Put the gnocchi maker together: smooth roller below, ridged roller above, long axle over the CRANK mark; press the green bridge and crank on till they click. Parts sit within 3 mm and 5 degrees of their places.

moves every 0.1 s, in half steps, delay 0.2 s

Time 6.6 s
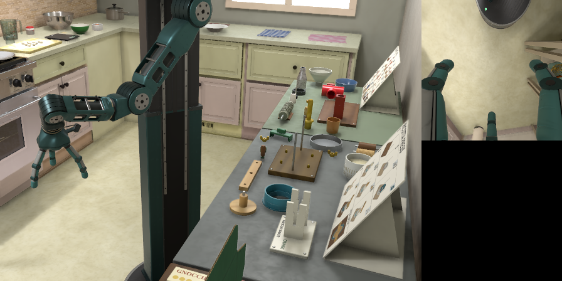C524 R388668565500600500544500410148t500416653i573542653m427542653e444616594

B523500500
B516500500
B509500500
B503500503
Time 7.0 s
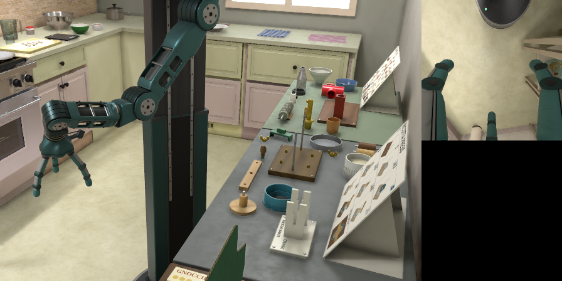C524 R393668555500600500544500410148t500416653i573542653m427542653e449616584

B500500511
B499500522
R502500499 B500500534
B500500544
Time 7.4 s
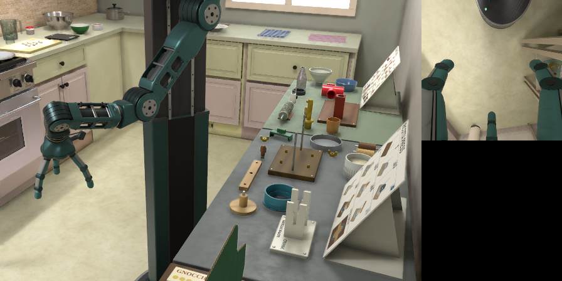C524 R397668552500600500548500412148t500416653i573542653m427542653e451616583

B500500554
B500500562
B500500567
R501498502 B500500572
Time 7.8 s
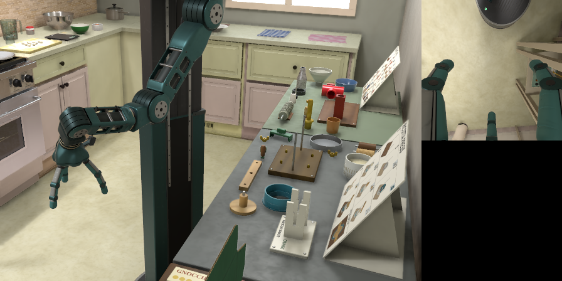C524 R411668539500600500560500420148t500416653i573542653m427542653e461616578

B500500576
R502500499 B500500578
B500500579
B500500577
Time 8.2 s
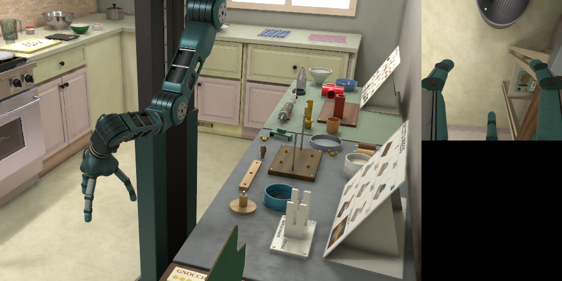C524 R439668524500600500578500438148t500416653i573542653m427542653e476616575

B500500573
B500500568
B500500561
B500500552
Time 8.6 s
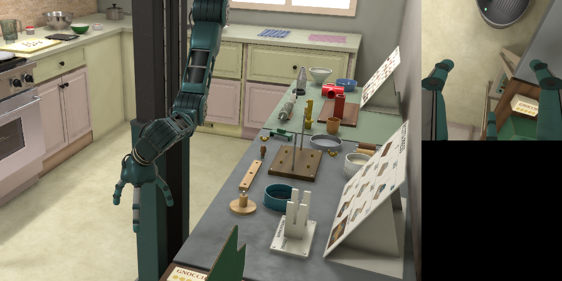C524 R463668518500600500589500454148t500416653i573542653m427542653e491616574

B500500543
R498500501 B500500533
B500500522
B500500510
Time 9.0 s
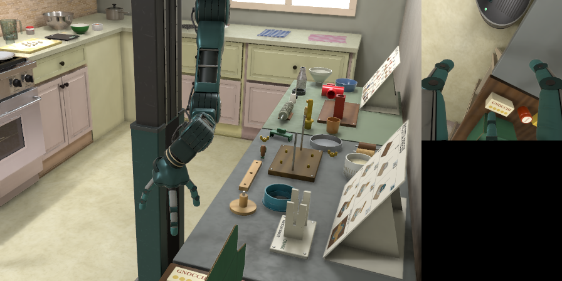C524 R480668516500600500594500467148t500416653i573542653m427542653e500616576

R497500499 B506500502
R497500499 B519500499
B535500500
B546500500
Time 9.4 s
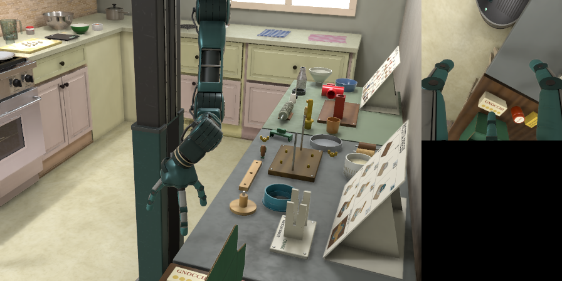C524 R485668515501600500595499468148t500416653i573542653m427542653e504616575

B550500501
B545500500
B534500500
B517500500
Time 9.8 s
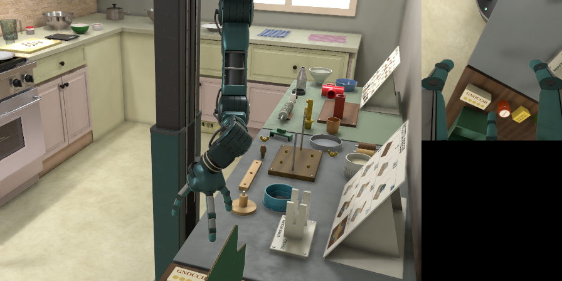C524 R506668508499600500595501469148t500416653i573542653m427542653e523616569

hold
hold
hold
hold
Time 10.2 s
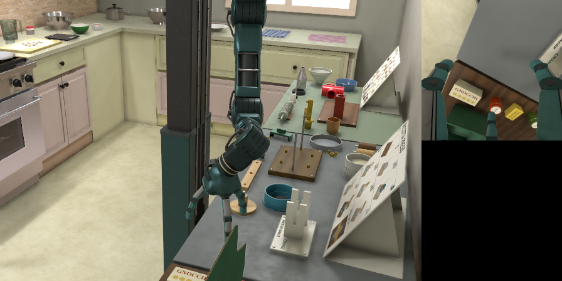C524 R508668508500600500595500468148t500416653i573542653m427542653e527616567

hold
hold
hold
hold
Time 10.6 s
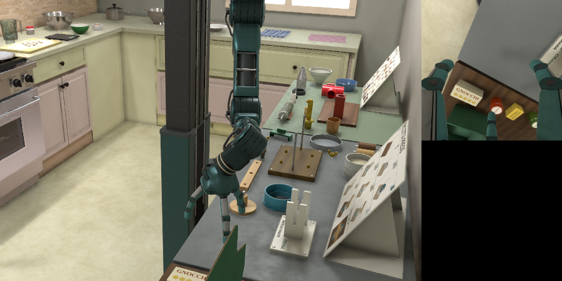C524 R509668507500600500595500469148t500416653i573542653m427542653e527616568

R514496516497488499500t500504500i497498500m503498500
R539492533496474500500t500509500i492495500m508495500
R557488556494462501500t500512500i490494500m510494500
R568482575493454499500t500510500i491495500m509495500
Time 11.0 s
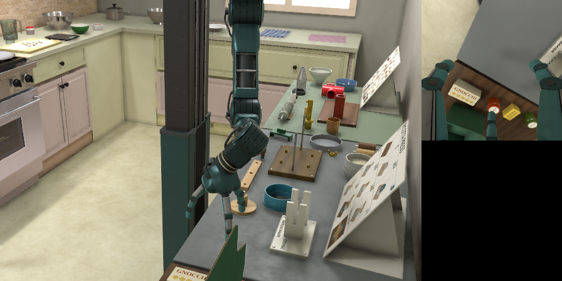C524 R512667510500600498597499478143t500420653i569540653m431540653e529621573

R573480586493450499500t500507500i491495500m509495500
R573480586493450499500t500505500i491495500m509495500
R574480583493448499500t500505500i491495500m509495500
R577482582493448499500t500506500i492495500m508495500
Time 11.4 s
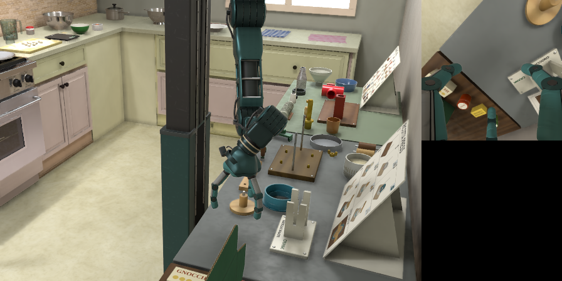C524 R528663528502600493599499514117t500432653i557533653m443533653e534633593

R580484583495448498500t500507500i497498500m503498500
R581484585495448498500t500508500i497498500m503498500
R578484584495448498500t500499500i496497500m504497500
R579486585495448498500t500508500i483490498m517490498
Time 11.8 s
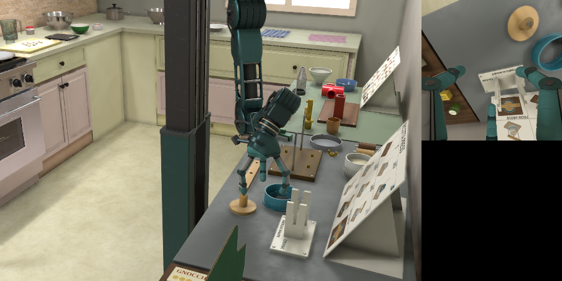C524 R545659545506599489586501551101t500440653i550529653m450529653e535638612

R579486585496450500500t500501500i499500500m501500500
R579488585496448500500t500507500i496498500m504498500
R579488585497448499500t500500499i508505500m492505500
R582488586497448499500
